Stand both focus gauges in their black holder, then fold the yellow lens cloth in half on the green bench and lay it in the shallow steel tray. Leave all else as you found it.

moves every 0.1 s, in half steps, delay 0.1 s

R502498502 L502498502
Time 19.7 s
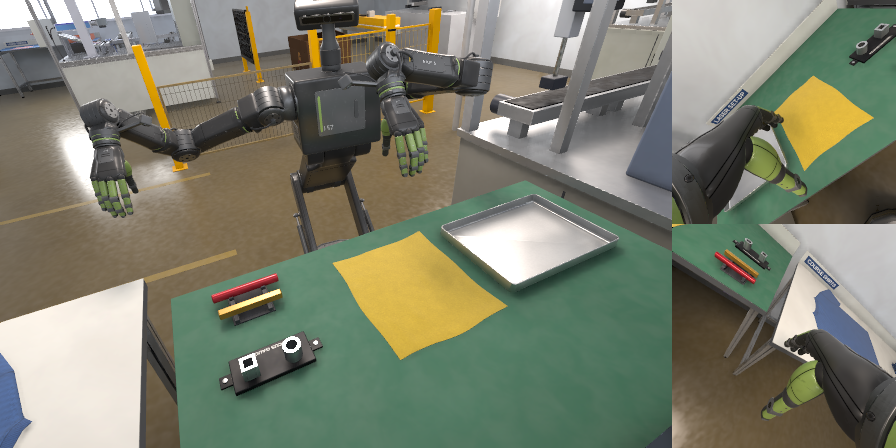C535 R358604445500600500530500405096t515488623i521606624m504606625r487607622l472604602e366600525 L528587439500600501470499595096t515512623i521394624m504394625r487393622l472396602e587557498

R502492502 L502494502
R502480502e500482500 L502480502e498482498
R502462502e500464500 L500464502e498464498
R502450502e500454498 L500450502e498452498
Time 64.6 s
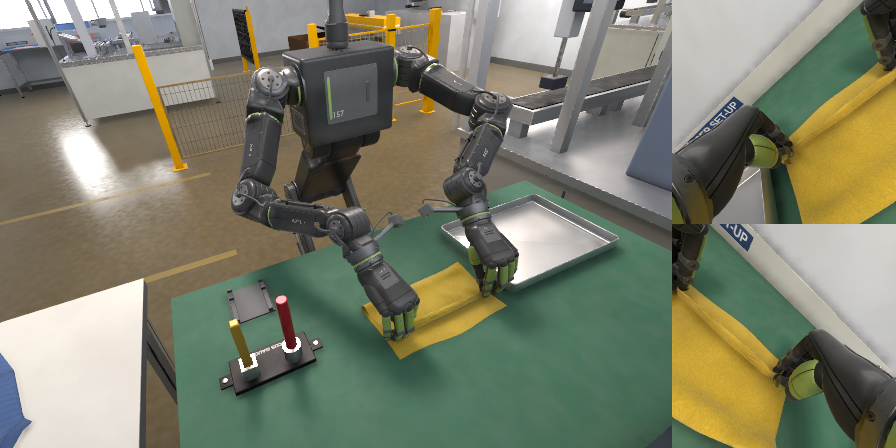C535 R522635359512598483556479420000t516535623i522547625m504545625r488547621l472549609e442603433 L568636382506598480471521594000t515459625i519448626m504452625r488453622l472451609e594575481

Rt500492501i500518501m500518501r500520501l499517501 Lt500514500i502486500m500481502r500481500l499483500
Rt500488502i500520500m500519501r500515500l501518500 Lt500517500i500485500m500485500r500480501l501483499
Ri499515500m500512500r501508499l501511499 Lt500515501i500485500m500489500r500488500
Rm500507500r500505499l501506499 Li500494499r500495499l501494500
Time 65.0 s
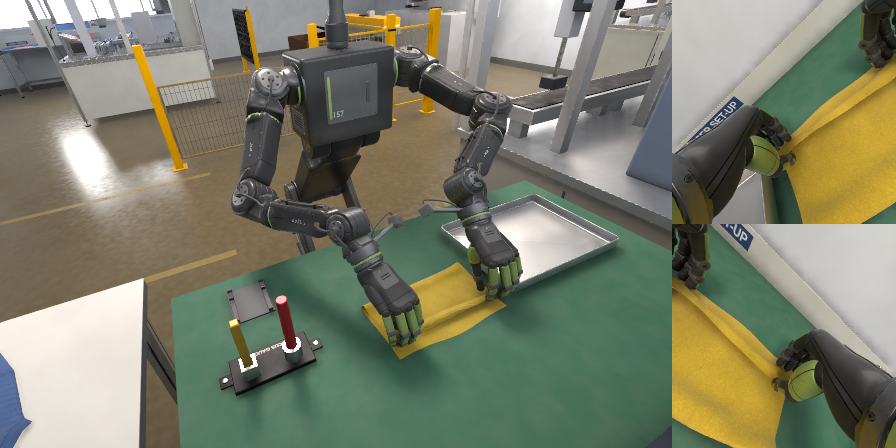C535 R521635359512598483556479420024t515527624i521566625m504565625r487566622l472568610e442603433 L568636382506598480471521594023t515472625i521434626m504435625r487433622l472432609e594575481

Rt500499500i500502500r500504500 Lt500502500i500499499m500497500
hold
hold
L500498502
R507496491498500498500 L507498491498500498500
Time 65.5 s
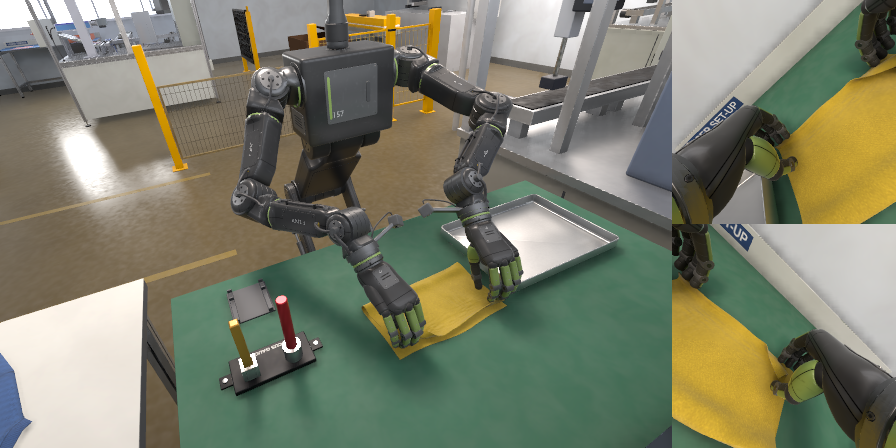C535 R521635359512598483556479420030t515524625i521569625m504569625r487570622l472572609e442603433 L568636382506598480471521594030t515476625i521430625m504431625r487430621l472428610e594575481

R512498476496500499500 L512498476496500499500
R517498467495500497500 L517500467494500499500
R519498467495500497500 L517498465494500499500
R517492467493500497500 L517492467493500497500
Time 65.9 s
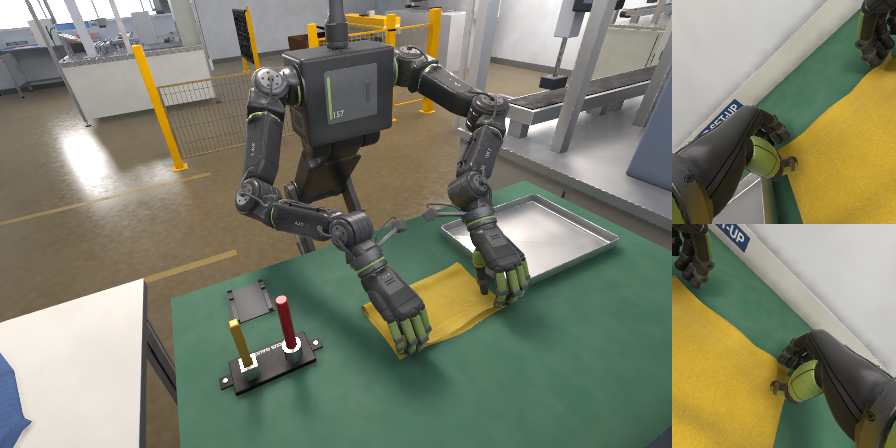C535 R524635354514597481556477420030t515524625i521569625m504569625r487570622l472572609e446602432 L570636377507597478472523593030t515476625i521430625m504431625r487430621l472428610e591576479

R517484467493500495500 L517484469491500497500
R512466476493500495500 L515466477491500497500e490484489
R506448489493500495500 L506448489491500497500
R501444496493500497500 L502444498492500499500
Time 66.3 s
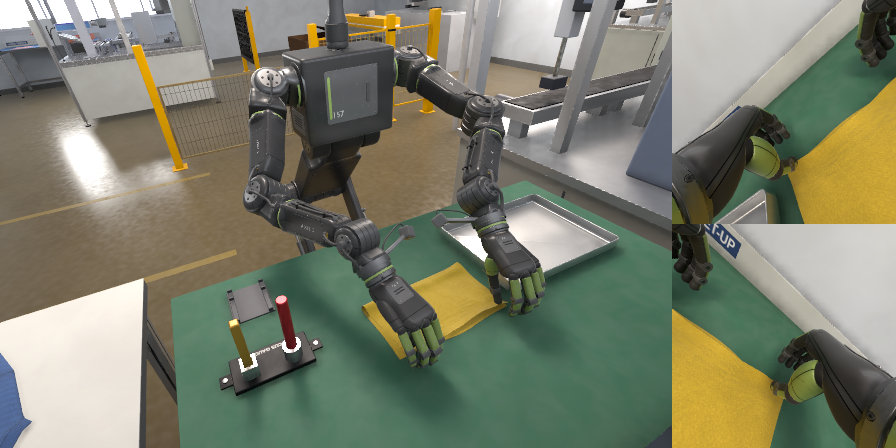C535 R527632347517596477555472421030t515524625i521569625m504569625r487570622l472572609e451599430 L574633370508596473472528592030t515476625i521430625m504431625r487430621l472428610e588575477

R500454500493500497500 L502454500494500499500
R502470502 L502472500
L502488502
hold
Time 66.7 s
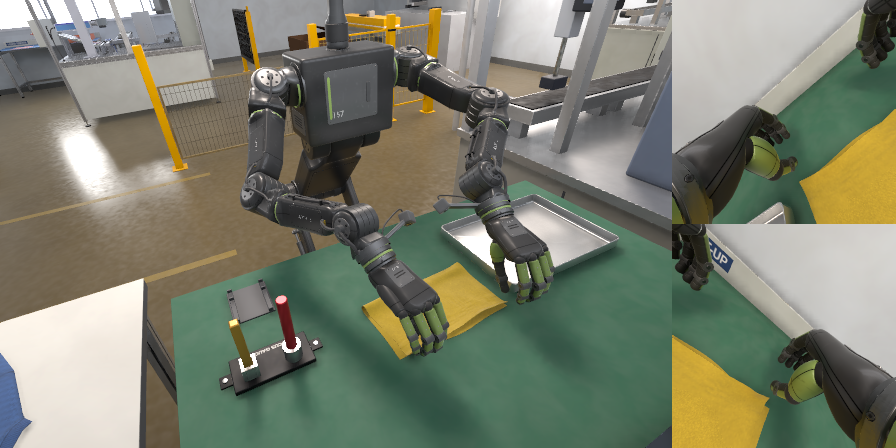C535 R528623346519595473554467423030t515524625i521569625m504569625r487570622l472572609e450597428 L574624369509595469473533591030t515476625i521430625m504431625r487430621l472428610e590571477

hold
hold
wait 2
R501496504 L499496504
hold
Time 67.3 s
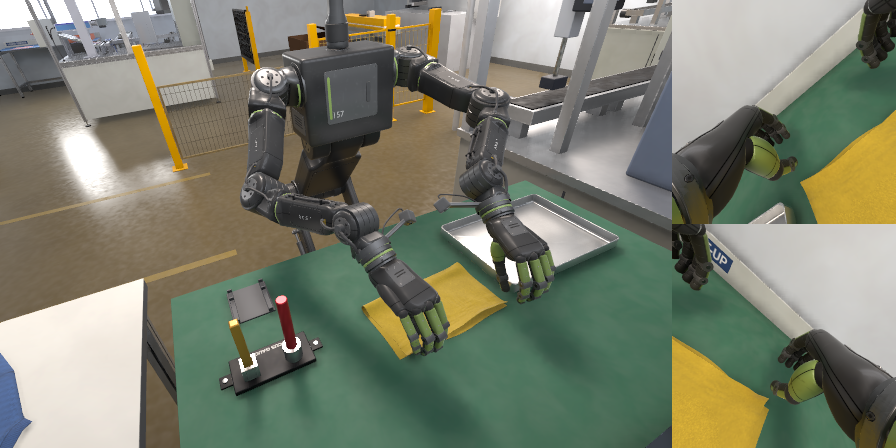C535 R528623346519595473554467423030t515524625i521569625m504569625r487570622l472572609e450597428 L574624369509595469473532591030t515476625i521430625m504431625r487430621l472428610e590571477

hold
hold
R490496524505502503500t500494500i500506500m500506500r500506500l500506500 L492498524506500501500t500506500i500494500m500494500r500494500l500494500
R479496546511502508500e472500502 L479498548513500504500
R468496570516500512500 L466496570519500507500i500496500
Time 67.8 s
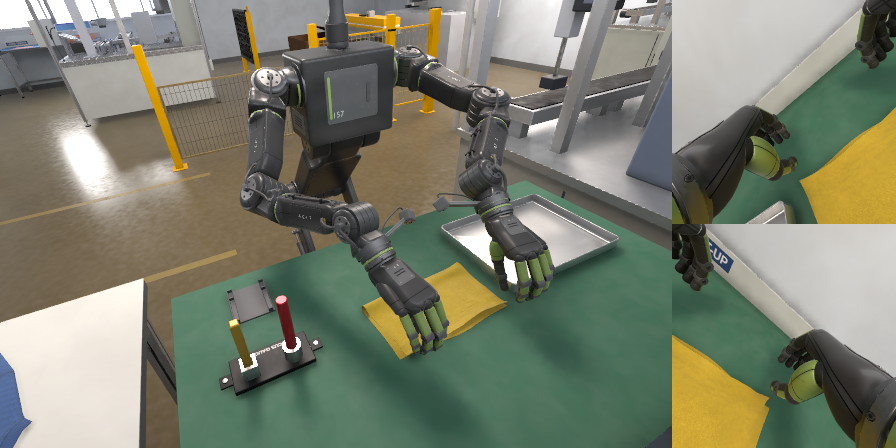C535 R527623347518595475554469422033t515523625i521571625m504571625r487571622l472573609e449597429 L573624371509595471472531591033t515477625i521429626m504429625r487429621l472427610e591571478

R463496587521500515500 L461498585524500508500e531478517
R458500594525500516500 L456500594528500508500
R457506592525500516500 L456506594528500508500
R465524576520500513500 L461526577523500507500
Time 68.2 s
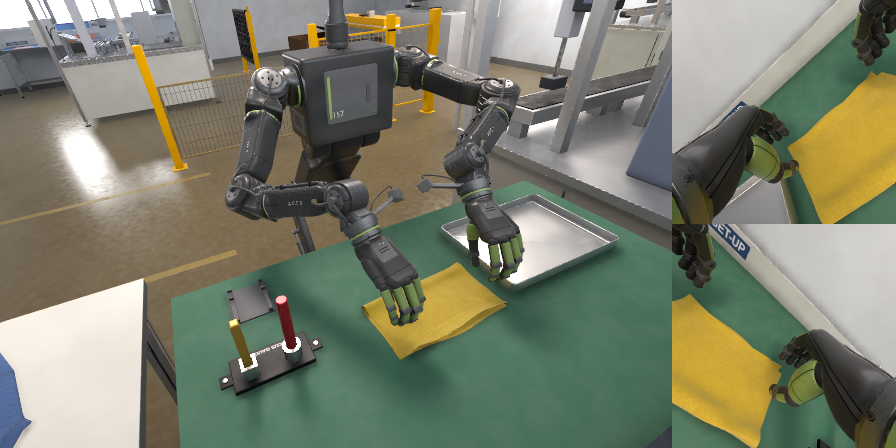C535 R519623365508599488556486419042t515519625i521575625m504575625r487576622l472578609e440598430 L565624388504599486471514595042t515482625i521425626m504425625r487424621l472423610e598567482

R474544557516500510500 L472546557517500505500
R487550532 L485552533510500502500
R496542513505500503500 L496544513
R501522504 L499524504502500502500
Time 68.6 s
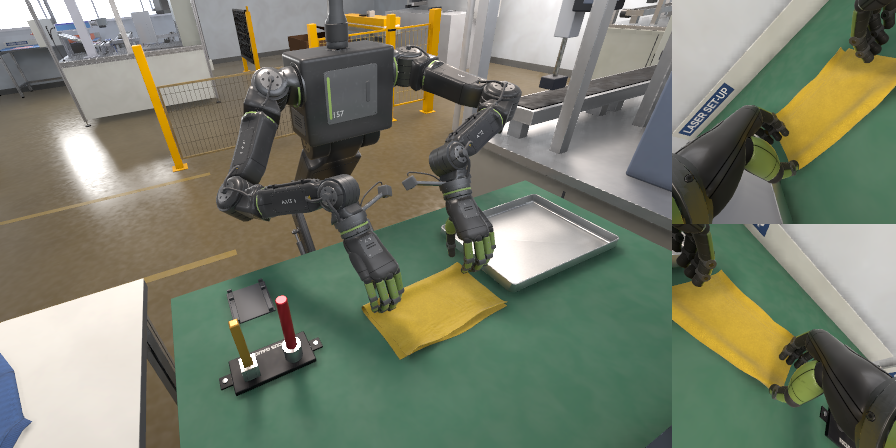C535 R513631377501600499557499418042t515519625i521575625m504575625r487576622l472578609e434602434 L559632401501600498471502596042t515482625i521425626m504425625r487424621l472423610e600570484

R501506504500500500500
hold
hold
hold
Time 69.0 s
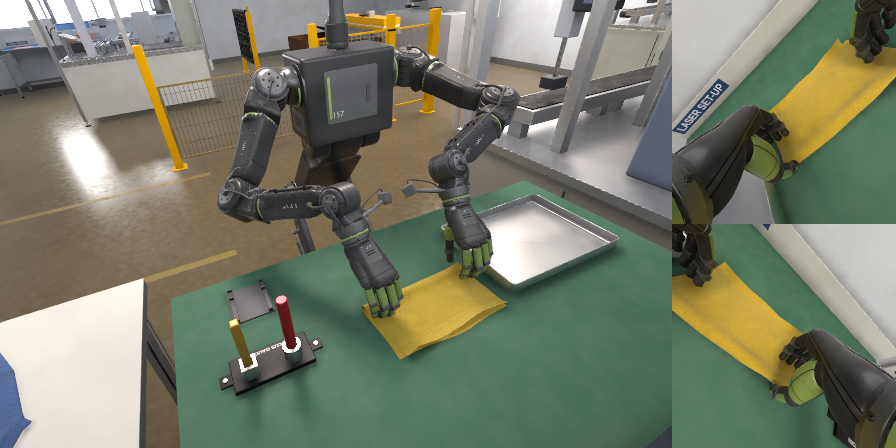C535 R513634378500600500557500418042t515519625i521575625m504575625r487576622l472578609e434603434 L558635401500600500471500596042t515482625i521425626m504425625r487424621l472423610e599572484

hold
R502496500 L502498500
hold
R500498500
hold
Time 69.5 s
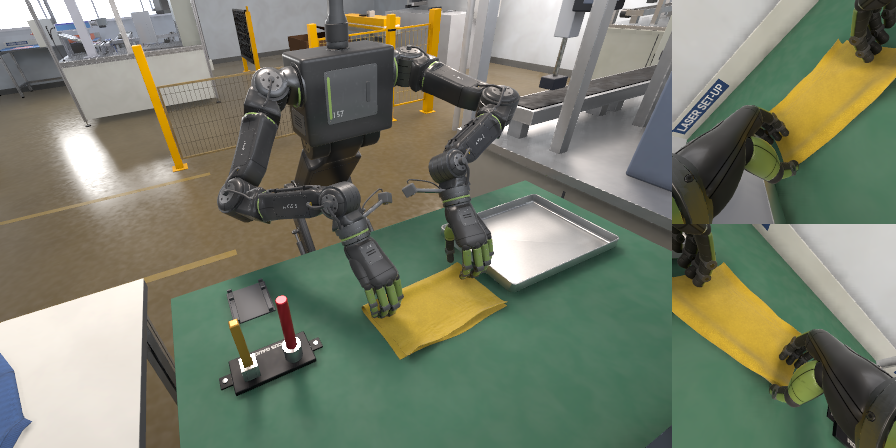C535 R513634377501600500557499418042t515519625i521575625m504575625r487576622l472578609e434603434 L558635401500600500471500596042t515482625i521425626m504425625r487424621l472423610e599572484

hold
hold
R496502501 L499504508
R488512498 L497512517
R486518498 L497516519
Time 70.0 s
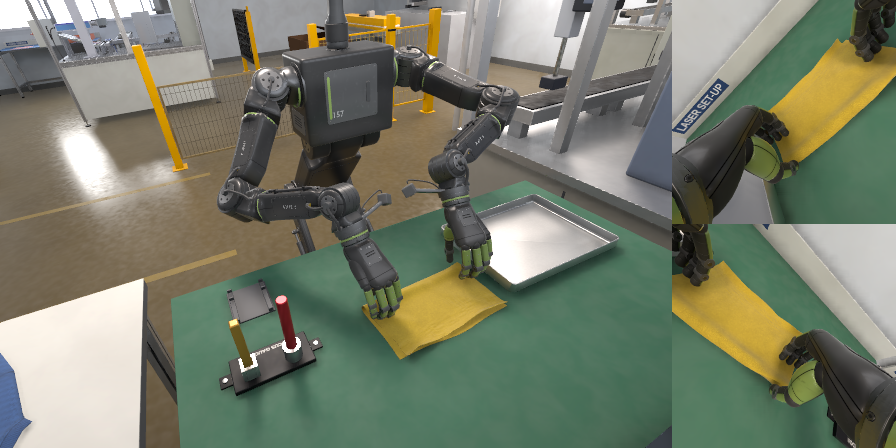C535 R512635377500600500557500418042t515519625i521575625m504575625r487576622l472578609e434603434 L558636402500600500471500596042t515482625i521425626m504425625r487424621l472423610e599572484

R492516501 L500514512
R498512502 L501510504
R500508502 L502508502
L500506502
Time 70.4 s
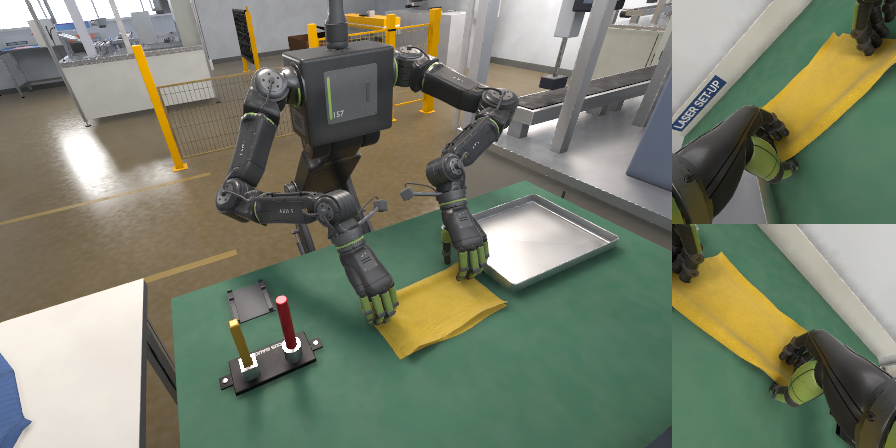C535 R510638376501600499557499418042t515519625i521575625m504575625r487576622l472578609e432604436 L558639403500600499471501596041t515482625i521425626m504425625r487424621l472423610e600575485

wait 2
Li500499500
hold
Rm500501501
Lm501499501
Rt500499499
L500506502
R500506502t500505500i500495500m500496501r500495500l500495500 Lt500495500i500505500m500504500r500505500l500504500
R502506500t500504500 L502504500m500504500
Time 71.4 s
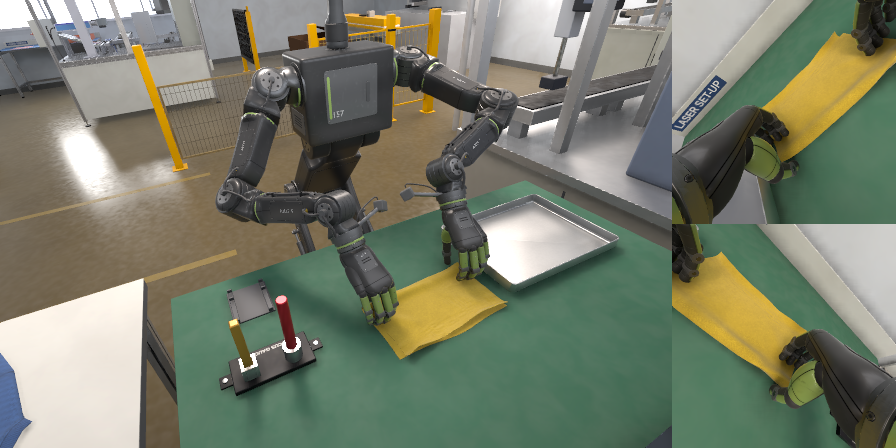C535 R510638376501600499557498418042t515518624i521575625m504575625r487576622l472578609e432604436 L558639403500600499471501596042t515482625i521425625m504426625r487425621l472423610e600575485

R502506498t500504500i500495500m500495500r500495500l500495500 L504504497i500505500m500505500r500505500l500504500
R502506500t500504500i500495500m500495500r500495500l500495500 L504504497t500494500i500505500m500504500r500504500l500504500
R500506500i500495500m500495500r500495500l500495500 L504504497i500505500m500504501r500504500l500505500
R500506498t500503500i500495500r500495500l500495500 L504504497t500494500i500505500m500504501r500504500l500505500
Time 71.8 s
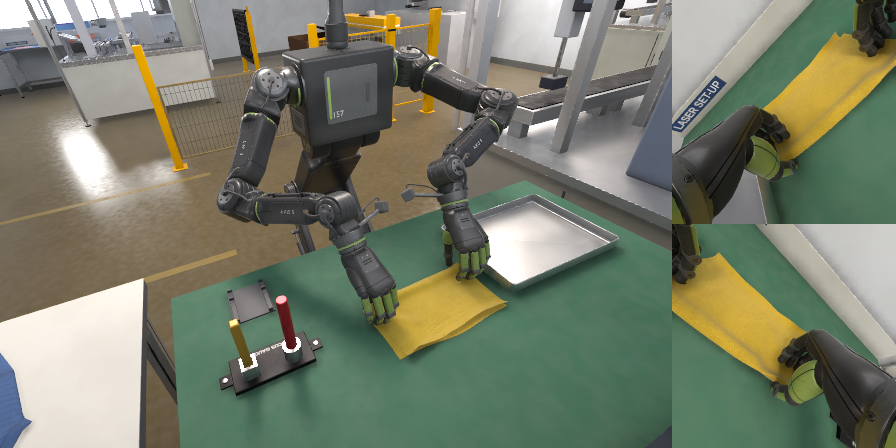C535 R511638375501600499557498418030t515524624i521569626m504569625r487568622l472570609e433604435 L558639402500600499471501596033t515479625i521431626m504431625r487431621l472429610e599575485

R502506498t500504500i500494500m500496500r500495500l501495500 L504504497t500493499i500506500m500505500r500504500l501506500
R502506498i500494500m500496500r500495500l501494500 L504504497t500493500i500506500m500505500r500504500l501506500
R500506498t500504500i500494500m500496501r500495500l500495500 L504504497t499494500i500506500m500505500r500504500l500506500
R500506498t499505500i500493500m500496501r500495500l500495500 L504504497t499494500i500507500m499505500r500504500l500506500
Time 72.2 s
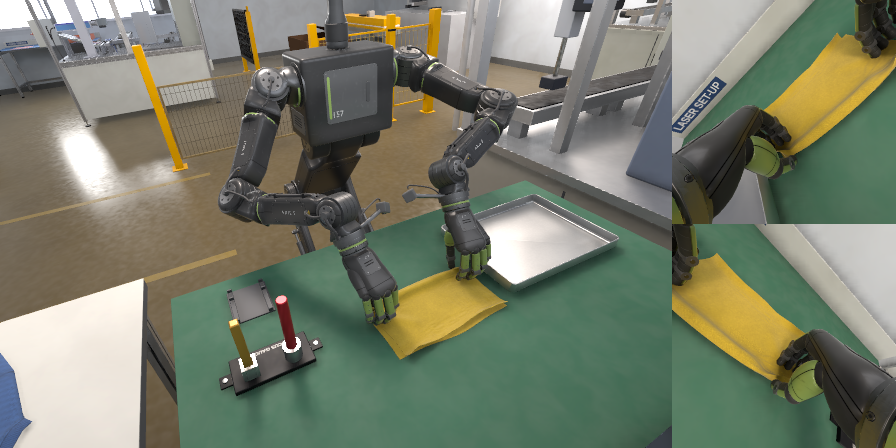C535 R512637374501600499557498418023t516526624i521564626m504564625r487562622l473563609e434603435 L559639401500600499471501596022t516474625i521437626m505436625r487436621l473436610e599575484

R502506498i500493499m500496500r500495500l500495500 L506506497t499498499i500507499m499505500r500504500l500506500
R501506496t499507500i500492499m500495500r500494500l500495500 L506506497i500508499m500505500r500504500l500506500
R501506496t499502499i500492499m500495500r500494500l500495500 L504504497i500507499m500505500r500505500l500506500
R499506496m500495500r500494500l500495500 L504504499i500506500m500505501r500505500l500506499
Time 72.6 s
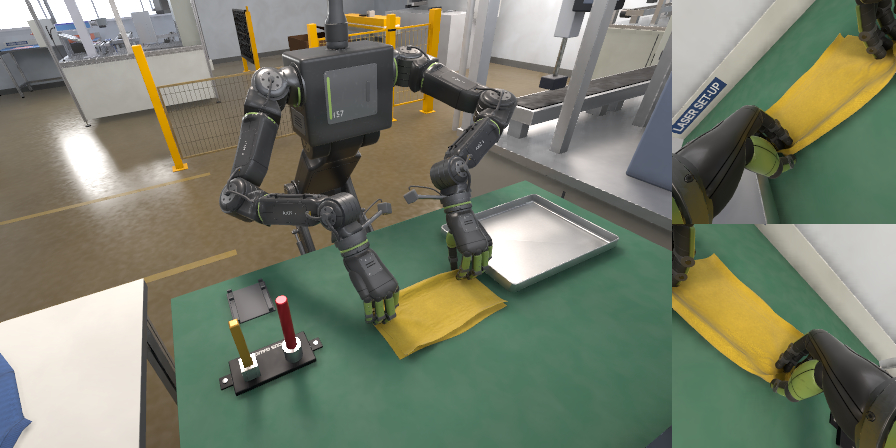C535 R512637373501600499557499418014t516529625i522556626m504559625r487555622l472557609e435603434 L559639400500600499471501596014t515472625i521444626m504443625r487441621l472444610e599575484

R500504498i499494499m500496500r500494500l500494500 L504504499i500506499m500504500r500505500l500506499
R500504498i499494499m500496500r500495500l500494500 L504506499i500507499m500505500r500505500
Rm500496500 L504506499m500505500r500505500
R500504500i500496499m500496500 Lm500504500r500505500
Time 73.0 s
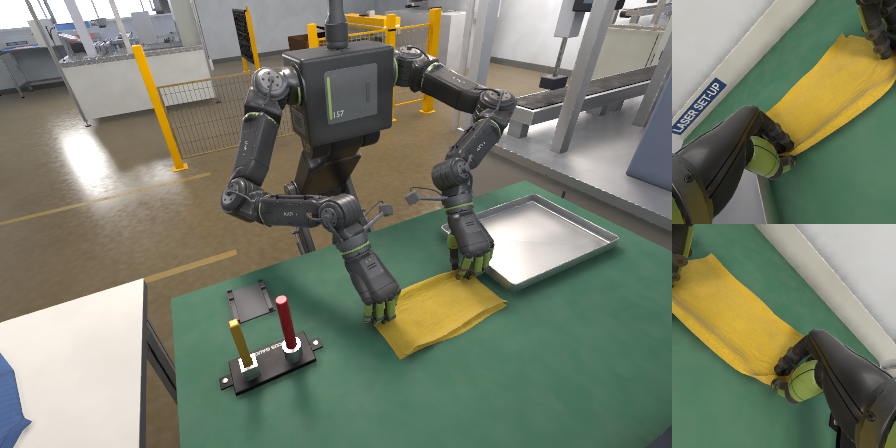C535 R513638372501600499557499418010t515527624i521550625m504553625r487548622l472550610e436603434 L560639398500600499471501596009t514474625i522451625m504449625r487448622l472450609e598575484

Rm500496500 Lt501492499i499501500m500500499r500504500
R498504502m499496501 Lt501486497i499503499m500501499
Rt500507499m499500500 Lt502482496i499506498m500503499
Rt500513498i499497499m500499499 L503502504t501483495i499507497m500504499
